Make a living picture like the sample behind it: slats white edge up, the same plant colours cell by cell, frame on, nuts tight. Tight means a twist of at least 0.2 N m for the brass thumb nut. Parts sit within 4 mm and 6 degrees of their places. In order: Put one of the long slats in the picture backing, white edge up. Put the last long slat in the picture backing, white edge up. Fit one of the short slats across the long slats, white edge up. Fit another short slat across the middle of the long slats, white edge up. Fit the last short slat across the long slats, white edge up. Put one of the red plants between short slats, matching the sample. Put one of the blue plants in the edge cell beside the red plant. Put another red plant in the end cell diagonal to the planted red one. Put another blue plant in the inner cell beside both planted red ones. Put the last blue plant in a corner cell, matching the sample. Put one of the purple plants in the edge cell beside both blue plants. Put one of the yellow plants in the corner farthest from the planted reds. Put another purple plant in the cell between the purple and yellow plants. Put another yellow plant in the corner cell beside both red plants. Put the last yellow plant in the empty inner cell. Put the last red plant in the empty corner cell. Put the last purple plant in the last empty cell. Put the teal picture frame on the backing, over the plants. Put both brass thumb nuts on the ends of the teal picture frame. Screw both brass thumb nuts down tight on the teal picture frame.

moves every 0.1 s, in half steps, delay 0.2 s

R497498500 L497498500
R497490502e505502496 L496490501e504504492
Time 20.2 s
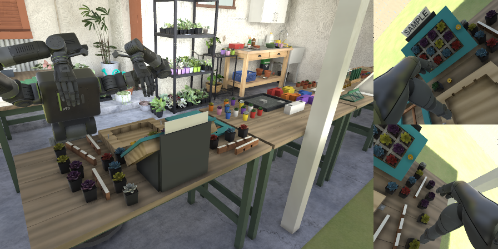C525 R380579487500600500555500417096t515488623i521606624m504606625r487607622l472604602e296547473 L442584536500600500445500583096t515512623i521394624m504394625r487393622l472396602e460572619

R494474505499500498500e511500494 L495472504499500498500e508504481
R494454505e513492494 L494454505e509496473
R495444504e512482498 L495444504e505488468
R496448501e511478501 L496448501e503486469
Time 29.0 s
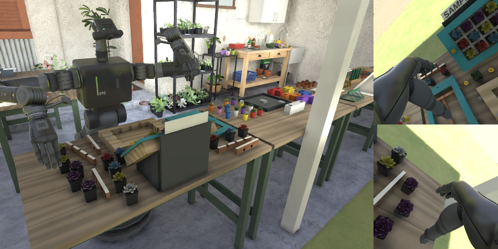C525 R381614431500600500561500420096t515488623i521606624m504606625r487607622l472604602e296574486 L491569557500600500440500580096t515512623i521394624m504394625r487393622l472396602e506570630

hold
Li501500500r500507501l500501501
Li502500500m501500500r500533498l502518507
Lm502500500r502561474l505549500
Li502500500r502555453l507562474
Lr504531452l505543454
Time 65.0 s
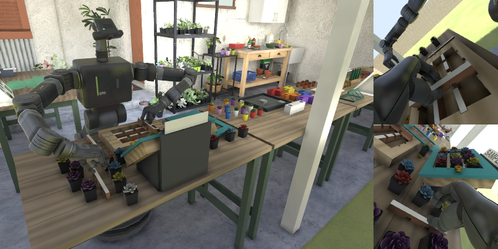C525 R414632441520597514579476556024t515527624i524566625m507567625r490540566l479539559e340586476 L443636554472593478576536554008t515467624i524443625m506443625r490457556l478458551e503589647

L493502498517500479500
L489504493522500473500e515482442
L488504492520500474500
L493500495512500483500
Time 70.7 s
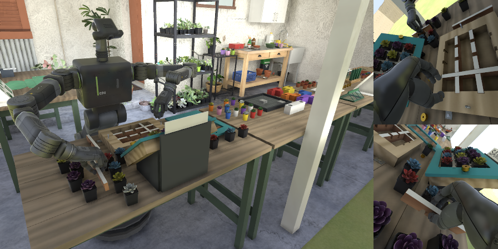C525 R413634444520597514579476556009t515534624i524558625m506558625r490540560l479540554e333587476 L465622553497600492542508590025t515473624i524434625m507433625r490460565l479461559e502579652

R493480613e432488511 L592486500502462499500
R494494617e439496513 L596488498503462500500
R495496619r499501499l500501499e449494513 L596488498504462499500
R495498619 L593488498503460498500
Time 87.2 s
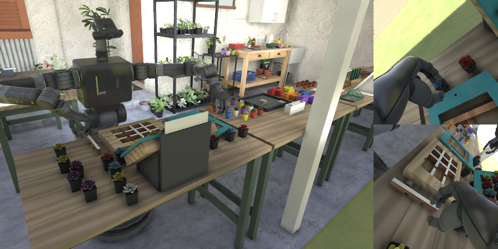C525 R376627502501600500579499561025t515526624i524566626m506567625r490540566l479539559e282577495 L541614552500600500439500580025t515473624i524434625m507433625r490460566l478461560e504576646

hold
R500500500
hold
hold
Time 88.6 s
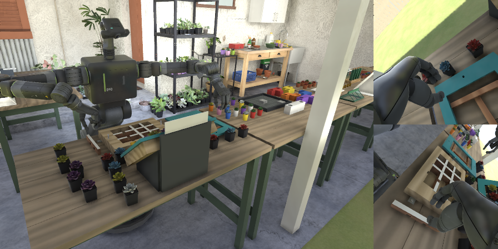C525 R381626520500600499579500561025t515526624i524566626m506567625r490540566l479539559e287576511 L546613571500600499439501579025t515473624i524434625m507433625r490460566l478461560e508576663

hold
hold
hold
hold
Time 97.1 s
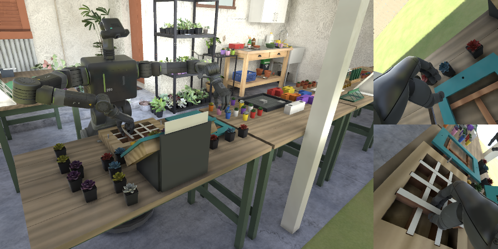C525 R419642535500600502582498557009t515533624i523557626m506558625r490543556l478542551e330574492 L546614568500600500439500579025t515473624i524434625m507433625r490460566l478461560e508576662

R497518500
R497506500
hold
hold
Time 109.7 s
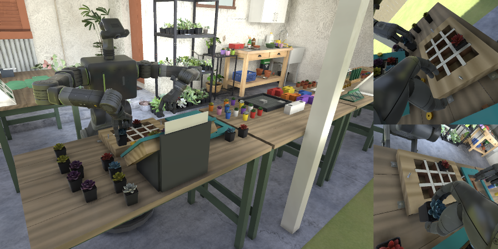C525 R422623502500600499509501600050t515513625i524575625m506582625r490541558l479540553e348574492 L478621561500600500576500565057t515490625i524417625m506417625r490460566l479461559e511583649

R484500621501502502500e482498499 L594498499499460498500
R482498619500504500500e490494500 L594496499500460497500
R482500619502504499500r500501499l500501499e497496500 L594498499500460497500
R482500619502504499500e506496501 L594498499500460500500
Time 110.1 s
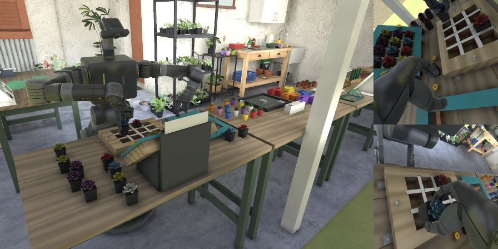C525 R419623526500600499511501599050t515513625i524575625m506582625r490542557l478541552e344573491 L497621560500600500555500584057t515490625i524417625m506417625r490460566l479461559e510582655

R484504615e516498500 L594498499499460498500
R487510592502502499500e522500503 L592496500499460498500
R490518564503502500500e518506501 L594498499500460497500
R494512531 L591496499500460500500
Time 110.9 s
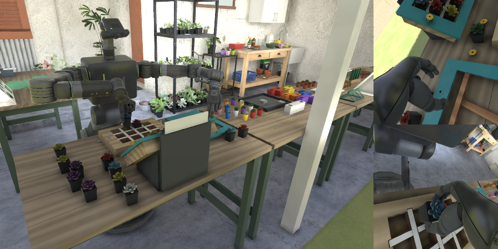C525 R415626552500600500513500599050t515513625i524575625m506582625r490543556l478542551e347573492 L537622560499600500501500600057t515490625i524417625m506417625r490460566l479461559e510582655

L591496499500460497500e505490471
L591496499499460498500
L591496499499460498500
L588502498500460500500
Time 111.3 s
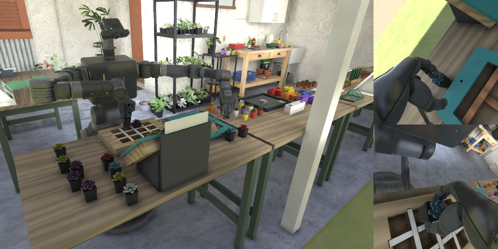C525 R415626552500600500513500599050t515513625i524575625m506582625r490543556l478542551e347573492 L553622560500600500477500597057t515490625i524417625m506417625r490460566l479461559e511581651

L586506498502460499500
L577512500502460499500
L566520499500462497500
L546526499500466497500
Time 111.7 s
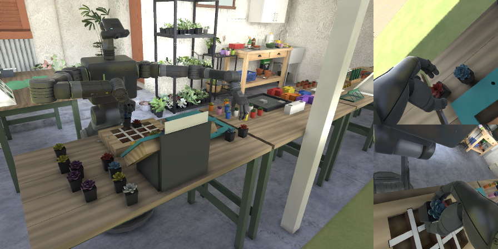C525 R415626552500600500513500599050t515513625i524575625m506582625r490543556l478542551e347573492 L574623560499600500448499585057t515490625i524417625m506417625r490460566l479461559e511580639

L527530499500468497500
L510520500499452498500
L500508500500434500500
L497496500500416500500
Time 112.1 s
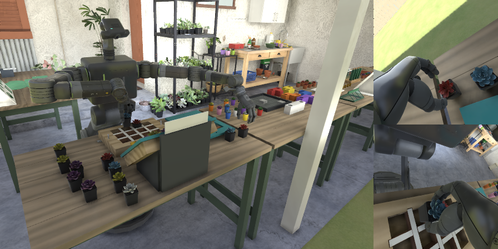C525 R415626552500600500513500599050t515513625i524575625m506582625r490543556l478542551e347573492 L581628560500600500431500572057t515490625i524417625m506417625r490460566l479461559e511581634

L496496498502402499500
L496494498500408497500
L496496498500444497500
L498496501500480500500
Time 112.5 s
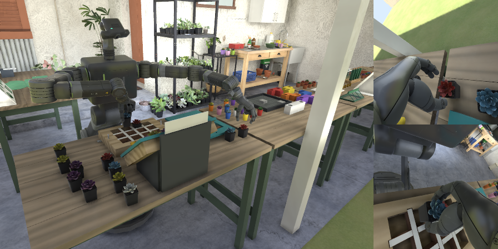C525 R415626552500600500513500599050t515513625i524575625m506582625r490543556l478542551e347573492 L581629560500600500402500521057t515490625i524417625m506417625r490460566l479461559e511580631

L497496502500496500500
L497496502
hold
hold
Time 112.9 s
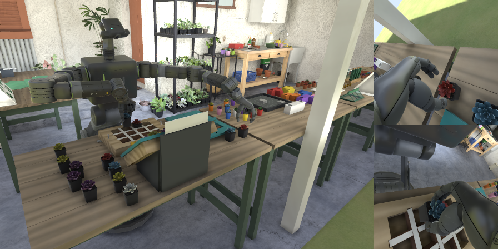C525 R415626552500600500513500599050t515513625i524575625m506582625r490543556l478542551e347573492 L581629560500600500400500505057t515490625i524417625m506417625r490460566l479461559e510579626

hold
L496496498
R496500498 L493496498
hold
hold
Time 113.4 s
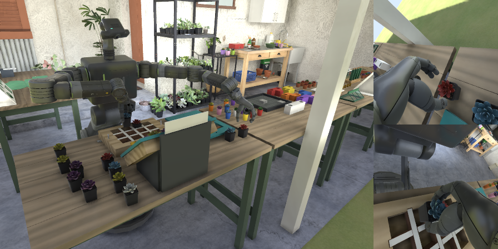C525 R415626552500600500513500599050t515513625i524575625m506582625r490543556l478542551e347573492 L581629559500600500400500505057t515490625i524417625m506417625r490460566l479461559e510580626

hold
R496514501 L498514501500498500500t500501500i500498500m500499500
R493532501 L498532501t500503500i500496500m500497500
R494546499 L497546500500498500500i500497500m500497500
R497546500 L497544500
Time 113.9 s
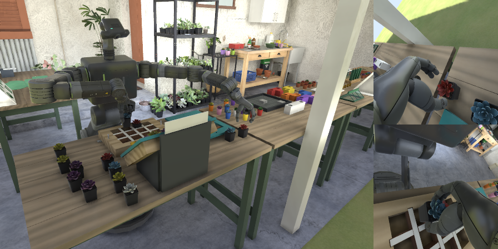C525 R415629552500600500513500599050t515513625i524575625m506582625r490543556l478542551e347575491 L581631559500600500400500504058t515490625i524416625m506417625r490460566l479461559e510581626

R497542500t499513498m501494499e503516500 L497538500
R497532502499500498500 L496530501
R496516501 L496514501
Rt502512498m500493499 L496504501
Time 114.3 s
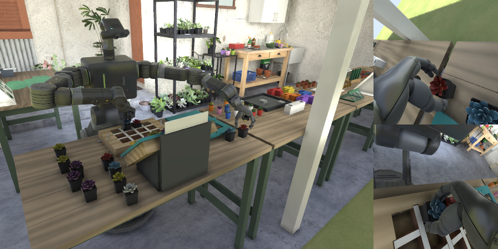C525 R415637551500600500513500599050t514514625i524575625m506582625r490543556l478542551e347579491 L581639559500600500400500503063t515492625i524414625m506414625r490460566l479461559e510584625

hold
hold
hold
hold
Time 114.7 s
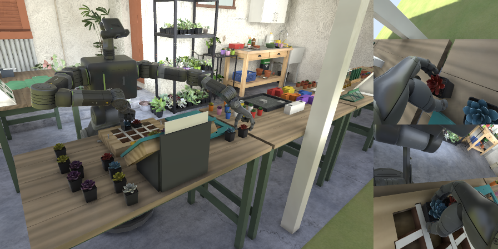C525 R414639551500600500513500599050t513513624i524575625m507582625r490543556l478542551e347579491 L581641559500600500400500503063t515492625i524414625m506414625r490460566l479461559e509585625

Rt503513499i499496500
L498494501
hold
hold
Rt504512499i499495499
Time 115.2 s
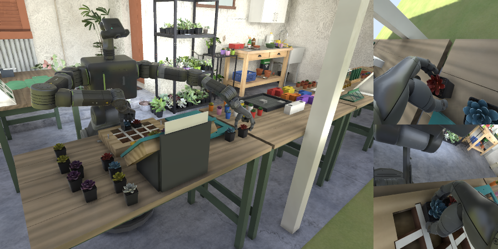C525 R414639551500600500513500599050t513514624i523575626m506582625r490543556l478542551e347579491 L581641559500600500400500503063t515492625i524414625m506414625r490460566l479461559e509585625

hold
Rt503509499i500496499m500495499 Lt500498500i500502500m500503500
Rt501503500i500499500m500498500 Lt500496500i500505500m500505500
Rt499500500i500501500m500501500 Lt500495500m500505500
Rt500499500i500502500m500501500 Lt500496500i500505500m500505500
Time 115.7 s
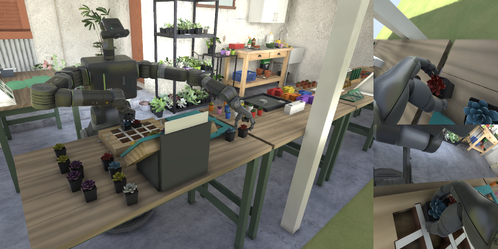C525 R415639551500600500513500599050t514513624i523575625m506582625r490543556l478542551e347579491 L581641559500600500400500503062t515492625i524414625m506415625r490460566l479461559e509585625

R498496501t500498500i500502500m500502500 Lt500496500i500505500m500505500
R498478501500502500500t500498500i500503500m500502500 Lt500501500i500505500m500501500
R498454501500504500500t500498500m500502500 Lt500498500i500501500m500501500
R497424500500512500500i500503500m500501500r500500501l500500501 Lt500493499i500501499m500502499r500500499l500500499
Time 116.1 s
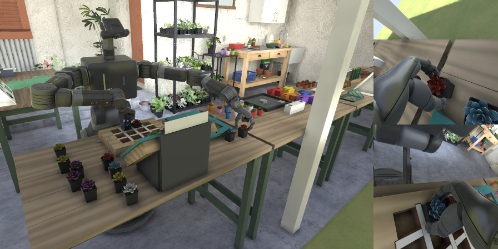C525 R414639552500600500513500599055t513511624i524577626m506584625r490543556l478542551e347579491 L581641559500600500400500503053t515489625i524421626m506421626r490460566l479461559e509585625

R498406497500520500500t501500500i500505500m500499500r500500503l501498503e474450500 Lt501487499i500503500m500505499r500500497l500500497
R499410483500530500500t502501500i500504500m500497500r500499503l501497504e463448502 Li499504500l501500497
R499428467500536500500i500502500r500498507l500499503e457460504 Lt501488499i499507500m500507499r500500497
R501454443500538500500l500499502e446478502 Li499508499m500508499r500500497l501499498
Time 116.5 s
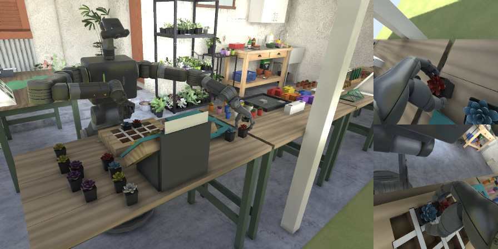C525 R414626551500600500521500598058t513510624i524581626m506585625r490542557l478541552e344573491 L581641559500600500400500503052t515487624i524420625m506421625r490460565l479461558e509585625

R504470425502538499500r500500504l500500502e447490504 L497494500l500500498
R504482412502538499500r500500502 L497476500r500500497l500500498
R504490405500538500500r500500502l500500502 L496452501i499506499r500499497l500500498
R503496401498538501500 L491424502
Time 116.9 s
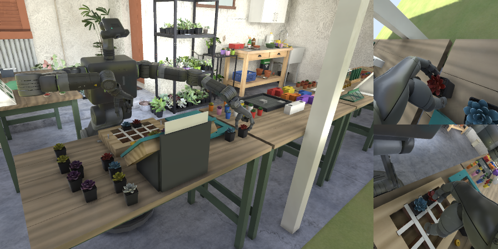C525 R415615541500600500545500589057t515511624i524583626m506583625r490540564l478539556e334567492 L581641559500600500400500503050t515487625i524422625m506422626r490460561l479460555e509585625

R504498399500538500500l501500502 L478408502500502500500r500499497l500499498
R506498398499538498500e475502504 L446416500
R506498398499538498500l501500502e480496503 L413442500500504500500e508474545
R506498398497538500500e487496503 L393470501t500488499r500499499l500499499e504484550
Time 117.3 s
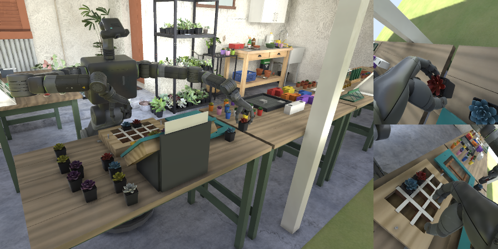C525 R417614521500600500567500574057t515511624i524583626m506583625r490540566l478539558e326568493 L579628559500600500400500504050t515487625i524422625m506422626r490459558l478460553e510580627

R504496397500540500500e491498502 L385484500e502490542
R504498397500538500500 L382496500500502503500
R504498397499538498500 L382500500r500498499
R506498398497538500500 L382498500501502502500
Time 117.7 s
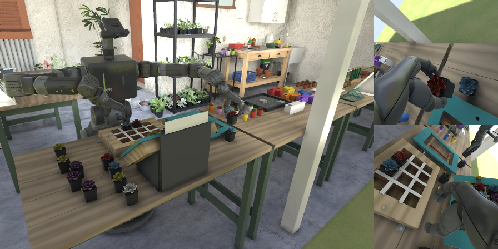C525 R418614500500600500585500553057t515511624i524583626m506583625r490540566l479539560e322568494 L560620559501600500400501506050t515487625i524422625m506422626r490458557l478459551e511576637

R506498398497540500500 L382498500501502502500
R507500403498538501500e519494498 L382498500501504502500e499496493
R506504405500538500500e520494497 L382500500e500494490
R505512414499538498500e520496497 L381500498
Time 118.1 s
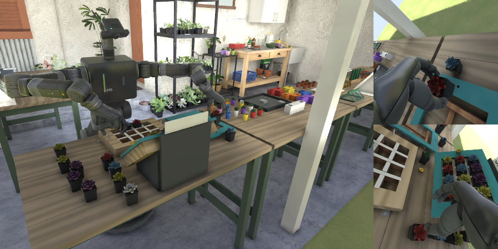C525 R419614479500600500596500528057t515511624i524583626m506583625r490540566l479539560e323569493 L537620559501600500400501507050t515487625i524422625m506422626r490457556l478458551e511577641

R504524422499540498500 L381502498500502503500
R504536438497538500500 L381498498
R503548452498536501500 L382500500501504502500e495476453
R503552472500532500500 L383500498e491454441
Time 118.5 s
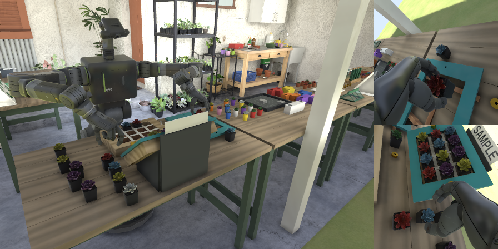C525 R421617461500600500600500501057t515511624i524583626m506583625r490540566l479539560e327568493 L514620559501600499400501509050t515487625i524422625m506422626r490457556l478458551e511576637

R502548486499526498500 L383498498501502502500e483438431
R499530496 L382498500501502502500e477430426
Re500502500 L382498500e465422418
L383500501501502502500e454420414
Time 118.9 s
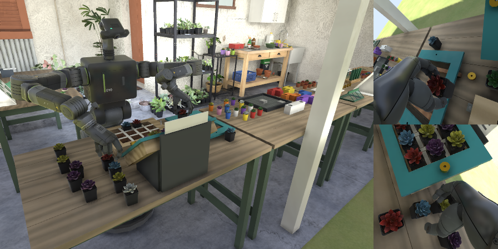C525 R421627454500600500598500479057t515511624i524583626m506583625r490540566l479539560e329571492 L491620558501600500401501510050t515487625i524422625m506422626r490457556l478458551e509569626

R499498506500500500500 L383500501e439418408
L385502500500504503500e425420409
L390508501e420434413
L419520501e431458430
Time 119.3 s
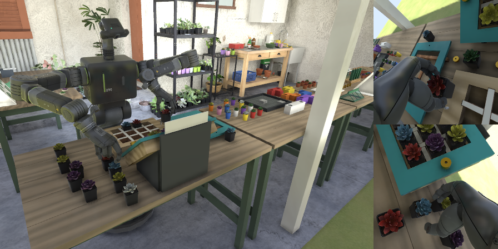C525 R421629453501600500597499477057t515511624i524583626m506583625r490540566l479539560e328571492 L464621558501600500401501512050t515487625i524422625m506422626r490457556l478458551e496548604

L451530503e458488451
L481524502
L495508504501502502500
L501498502
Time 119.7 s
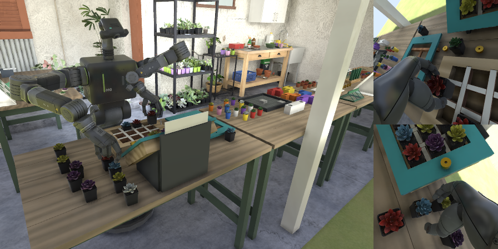C525 R421629453501600500597499477057t515511624i524583626m506583625r490540566l479539560e328571492 L450624558500600500401500513050t515487625i524422625m506422626r490457556l478458551e487543594

hold
hold
hold
hold
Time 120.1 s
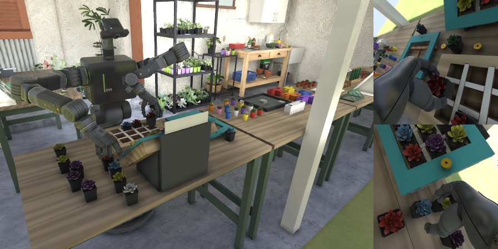C525 R421629453501600500597499477057t515511624i524583626m506583625r490540566l479539560e329571492 L449626558500600500401500514050t515487625i524422625m506422626r490457556l478458551e486544593

R502496503 L504500505
L504502505
hold
hold
